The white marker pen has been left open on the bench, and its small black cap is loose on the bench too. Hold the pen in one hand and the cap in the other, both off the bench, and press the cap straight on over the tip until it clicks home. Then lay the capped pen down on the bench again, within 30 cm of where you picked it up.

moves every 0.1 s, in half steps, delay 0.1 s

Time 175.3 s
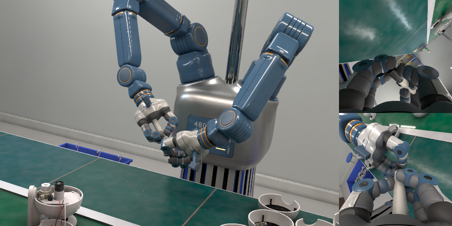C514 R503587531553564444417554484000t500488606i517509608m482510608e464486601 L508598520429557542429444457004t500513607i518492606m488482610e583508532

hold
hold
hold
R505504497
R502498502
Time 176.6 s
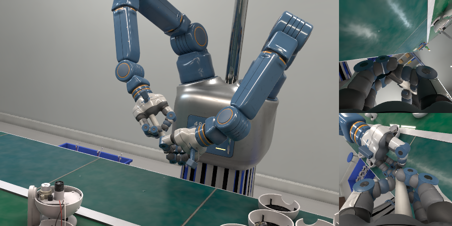C514 R501584534553564444418554484000t500489606i517510608m482511609e464482603 L507596522429556543429443457000t500510605i517494604m479483610e583507533

Rm502498500
Ri498499500 Li500502499m508515490
R498496502
R499496504 Lt499493495
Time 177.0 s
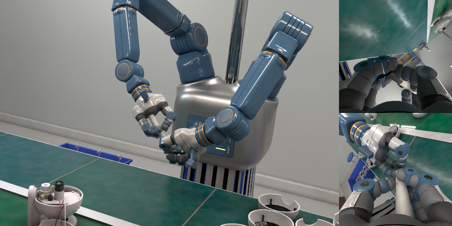C514 R500583534553564444418554484000t500489606i518510609m482510609e464482603 L507596522429556543429443457000t500509604i517494604m480483610e583507533

R499496504
Ri498498499m502498499
R498496502t500501499m502497499 Lt499493494i499500500m509516488
Ri497497499
hold
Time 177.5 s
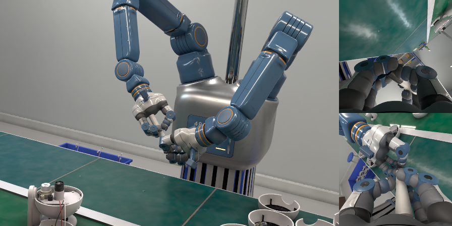C514 R500583534553564444418554484000t500489606i518510609m483510610e464482604 L507596522429556543429443457000t500509605i517495604m480483611e583507533

Ri498498499
Rt500495501i498505500m502505500
Rt500485503i498516502m502516502 Lt499493495i500500501m510516488
Rt500475503i498525502m502523501
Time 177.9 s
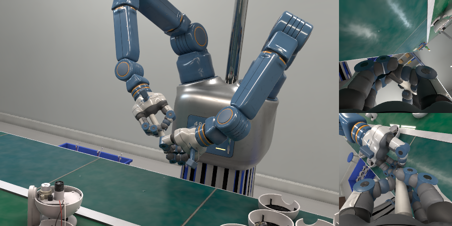C514 R500583534553564444418554484000t500489606i518510610m483510610e464482604 L507596522429556543429443457000t500509605i517495604m480483611e583507533

Rt500479502i498522500m502522500 Lt499493495
Rt500485501i497518499m503519499 Lt499493495m510517487
Rt500493500i498512498 Lt499494495
Ri499504499m501505500 Lt498494495
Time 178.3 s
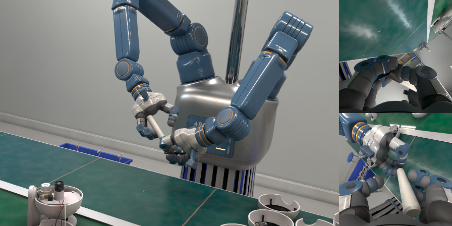C514 R500583535553564444418554484043t500466609i516532611m484531610e464482604 L507596522429556543429443457000t500509605i517495605m480483611e583507533

Rm500501500 Lt498494495
Ri500499500m500499500 Lt498494495
R500498502 Lt498494495m511517486
R495494507i500499500 L502502500t498494495
R487484515 L503504497t498494496
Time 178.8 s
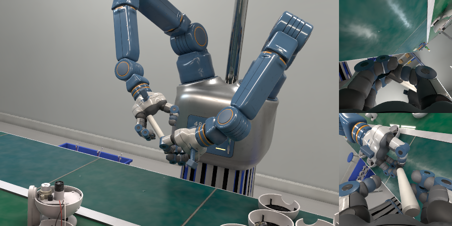C514 R500583535553564444418554484051t500463609i515536610m485536610e464481604 L507596522429556543430443457000t500509604i517494605m480483611e583507533

R477472524 L508508492t498494496
R470462531 L510512490500500498500t498494496
R465460526 L510514492497502495500t498494496
R459460517 L507512496492506490500t498494495
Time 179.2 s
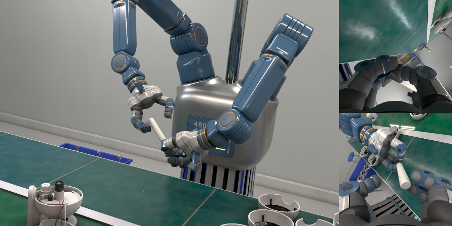C514 R496577539553564444418554484050t500463609i515536610m485536610e465476610 L508598520429556543429444457000t500509605i517494605m480483611e583509532

R455464502 L502512500484510483500t498494495m512518485
R452470488 L498510502481514478500t498494495
R454474479 L498510502478514476500t498494496
R458476478 L498508502478516474500t498494496
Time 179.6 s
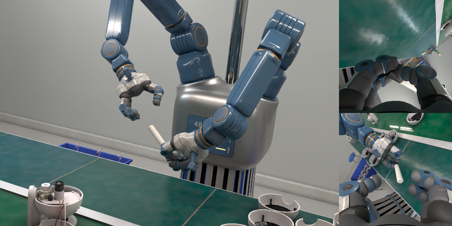C514 R486569540553564444418554484050t500463609i515536610m485536610e466471614 L509601520440568541420449468000t500509605i517495605m481483611e577506534

R470482484 L499508504477516472500t498494496
R479490490 L497510507478516474500t498494496
R489494496 L497510507478516474500t497494496
L499512504477516472500t497494496
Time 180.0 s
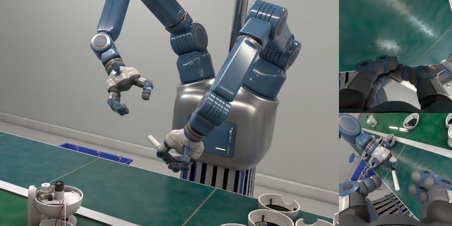C514 R478566537553564444418554484050t500463609i515536610m485536610e467471613 L508603521459585534409462486000t500509605i518495605m481483611e565500541

L499510504477516472500t497494496
L499510506478516474500t497494495m512518484
L497510507478516474500t497494495
L499510506478514474500t497494495
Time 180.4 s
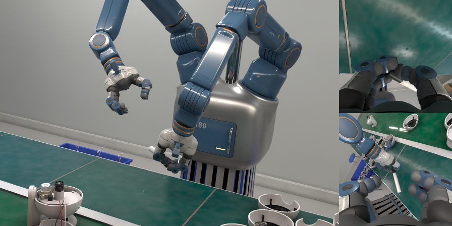C514 R478565537553564444418554484050t500463609i515536610m485536610e467471613 L508606522481596522402480503000t500509605i518495605m481483611e552497550

L499510504478514474500t497494496
L499512504478516474500t497494496m513518484
L497514507478516474500t497494496
L497516507478514476500t497494496i500499500
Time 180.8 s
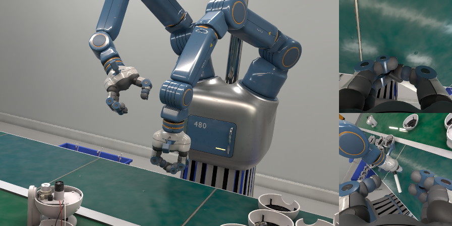C514 R478565537553564444418554484050t500463609i515536610m485536610e467471613 L508608523502600507401501516000t500509605i518495605m481483611e539498561

L499524504484512481500t497494496
L500532502489508486500t497494496
L500540502494504491500t497494496
L500544502t497494496
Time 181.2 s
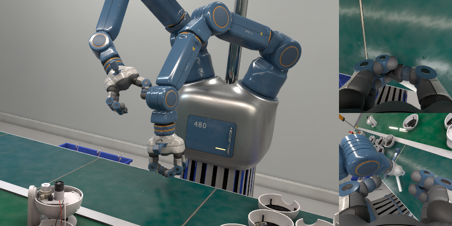C514 R478565537553564444418554484050t500463609i515536610m485536610e467471613 L507614523517598493405518524000t500509605i518494605m482483611e530504570

L500542500t497494496i500500501
L500538502t497494495
L500536502t497494495
L500532500t497494495
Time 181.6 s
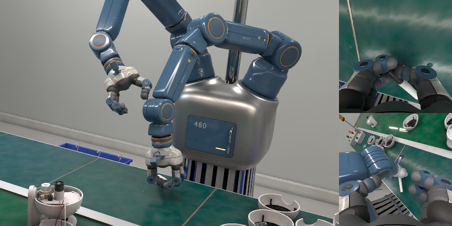C514 R478565537553564444418554484050t500463609i515536610m485536610e467471613 L507623524518598492405520524000t500510605i518494605m482483611e529513570

L500524502t497494495
L500514502t497493495
Lt497493495
L500502500t497492494
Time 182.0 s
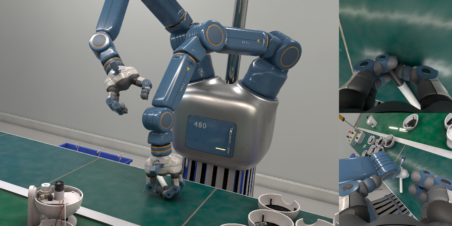C514 R478565537553564444418554484050t500463609i515536610m485536610e467471613 L507628524518598493405519524000t500511606i518494606m484483611e529517569

Lt497492494
Lt497492494
Lt497493494m510519483
Lt497493495
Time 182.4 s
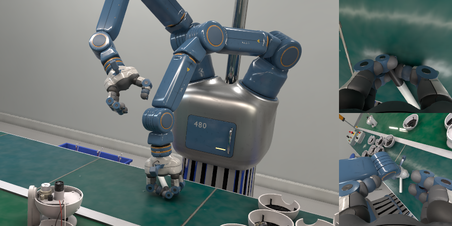C514 R478565537553564444418554484050t500463609i515536610m485536610e467471613 L507629524518598493405519524000t500511606i519494606m484482611e529518569

Lt497493495
Lt497493495
Lt497492495m509519483
Lt497492495
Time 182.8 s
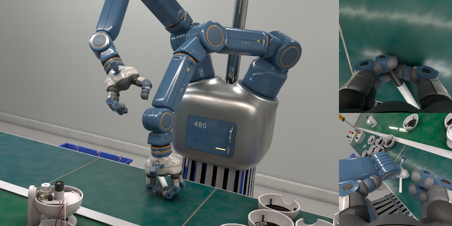C514 R478565537553564444418554484050t500463609i515536610m485536610e467471613 L507629524518598493405519524000t500511606i519494606m484482611e529518569

Lt497492495
Lt497492495
Lt497492494i501500500
Lt497492494
Lt497492494
Lt497492494i496503497
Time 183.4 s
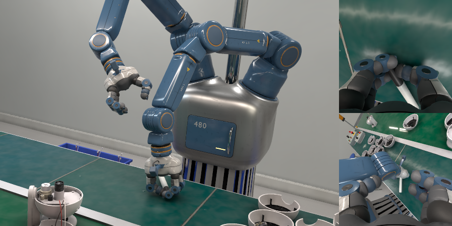C514 R478565537553564444418554484050t500463609i515536610m485536610e467471613 L507629524518598493405519524000t500511606i519494605m484482611e529518569

Lt497493495
Lt497493495
Lt497492494i498501499
Lt497492494i498500500
Lt497492495i498499501
Lt497492495
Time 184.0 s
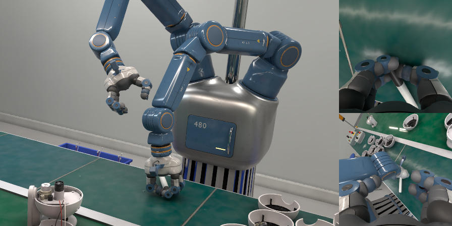C514 R478565537553564444418554484050t500463609i515536610m485536610e467471613 L507629524518598493405519524000t500511606i518496604m484482611e529518569

Lt497492495i499499501m508519483
Lt497492494
Lt497492494
Lt497492494
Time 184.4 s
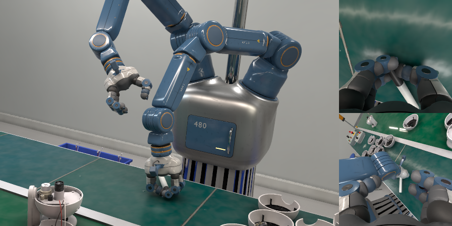C514 R478565537553564444418554484050t500463609i515536610m485536610e467471613 L507629524518598492405519524000t500511606i518495604m484482611e529518569

Lt497492494
Lt497492494m508519483
Lt497492494
Lt497492494i499499501
Lt497492494
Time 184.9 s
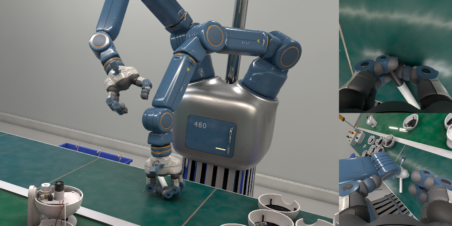C514 R478565537553564444418554484050t500463609i515536610m485536610e467471613 L507629524518598492405519524000t500511606i518495604m484483611e529518569

Lt497492494
Lt497492494
Lt497492494
Lt497492494i500499501
Lt497492494
Lt497492494
Lt497492494
Lt497492494
Lt497492494
Lt497492494
Lt497492494
Lt497492494
Lt497492494
Lt497492494
Lt497492494
Lt498494496m504514490
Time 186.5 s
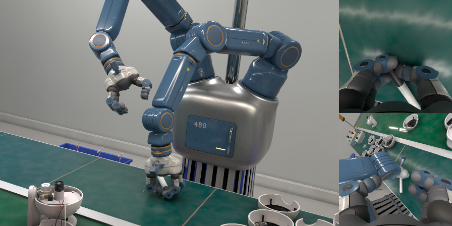C514 R478565537553564444418554484050t500463609i515536610m485536610e467471613 L507629524518598492405519524000t500511606i518494605m483483610e529518569

Lt499498499m502505497
Lt500501500i500499500m501500500
Lt500502500i500498500m502499500
Lt500503500i500497500m502499499
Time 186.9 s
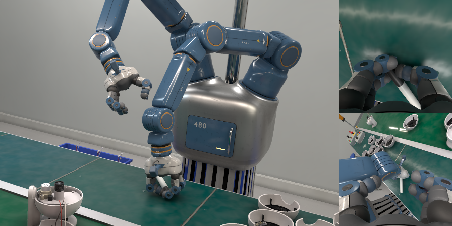C514 R478565537553564444418554484050t500463609i515536610m485536610e467471613 L507629524518598492405519524001t500511606i518494605m481481611e529518569

Lt500503500i500496500m502499499
Lt500509501i499492501m502495498
Lt500517502i498487503m503489499
Lt500522502i498480504m503484498
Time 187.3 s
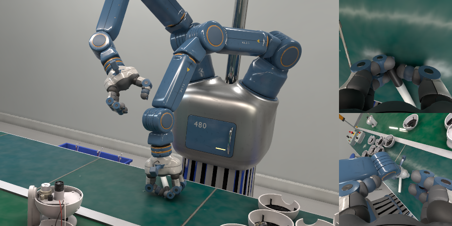C514 R478565537553564444418554484050t500463609i515536610m485536610e467471613 L507629524518598492405519524009t500515605i518489605m483478610e529518569

Lt500525501m502487500
Lt500525501i499486502m501494500
Lt500522501i499491501
L498506502t500518502
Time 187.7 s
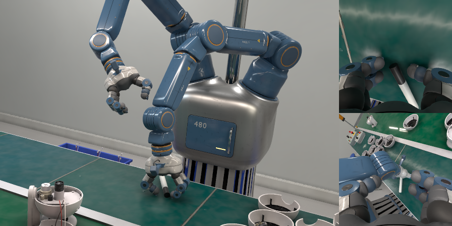C514 R478565537553564444418554484050t500463609i515536610m485536610e467471613 L508628523518598492405519524043t500534603i516471609m485466609e529517569

Lt500515503
L497506503t500512504
L497500503t500511505
L497492505498500500500t500510506i500499500
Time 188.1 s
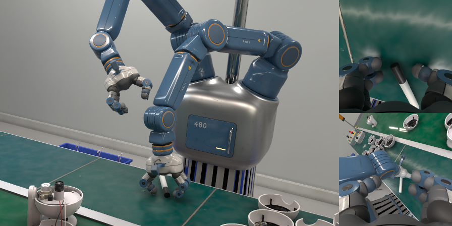C514 R478565537553564444418554484050t500463609i515536610m485536610e467471613 L508627523517598493405519524051t500540604i515467610m485466609e529516569

L499476504496500501500t500507506
L503456505495500503500t500503504
L508438510490500510500t500492501
L514430515485500516500t500489499
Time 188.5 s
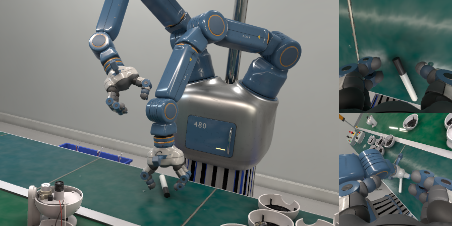C514 R478565536553564444418554484050t500463609i515536610m485536610e467471613 L508620524515598489404517523058t500547610i515467610m485466609e529510570

L516430517481500516500t500489498
L516438515481500516500
L513456512487500513500
L508472507493500508500
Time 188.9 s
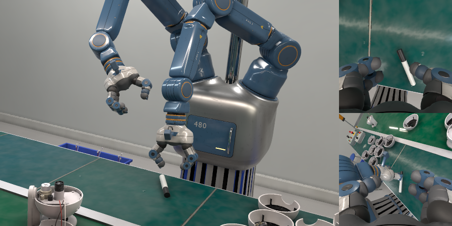C514 R478565537553564444418554484050t500463609i515536610m485536610e467471613 L511606528502597477403507522047t500536609i515466610m485466609e532491577

L503486503497500503500
hold
hold
hold
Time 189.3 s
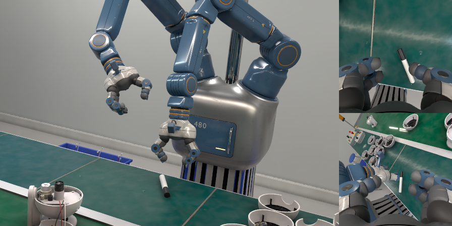C514 R478565537553564444418554484050t500463609i515536610m485536610e467471613 L512604528499597474403505522046t500535608i515466610m485466609e533486579

hold
hold
hold
hold
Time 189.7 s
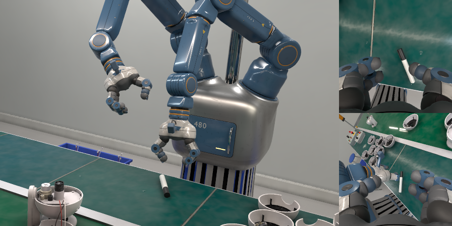C514 R478565537553564444418554484050t500463609i515536610m485536610e467471613 L512604528500597474403505522046t500535608i515466610m485466609e533486579

hold
hold
hold
hold
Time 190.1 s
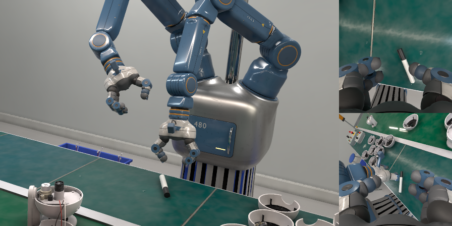C514 R478565537553564444418554484050t500463609i515536610m485536610e467471613 L512604528500597474403505522046t500535608i515466610m485466609e533486579

done
